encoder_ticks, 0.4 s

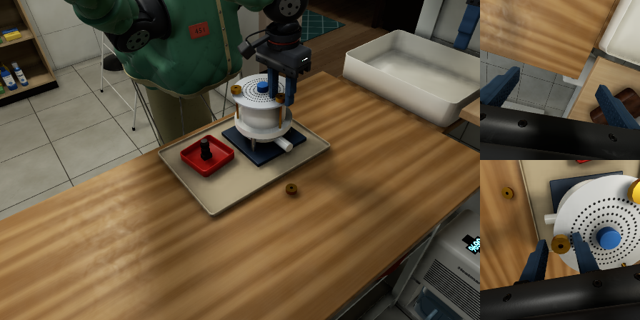R joints -31 146 39 121 -52 62 145, 624 -164 168, 1 0 -100, -100 -1 -1, 36. L joints 119 21 -102 71 116 -98 49, 886 55 321, 0 0 -100, 0 100 0, 110. Torso joints 476. Camera 1071 -658 604, -56 46 -69, 67 75 -5
1701,3714,2489,3430,1460,2756,3703,36,3405,2290,889,2859,3362,935,2604,110,476

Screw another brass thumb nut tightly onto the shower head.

1648,3666,2561,3430,1411,2810,3345,36,3405,2290,889,2859,3362,934,2604,110,475
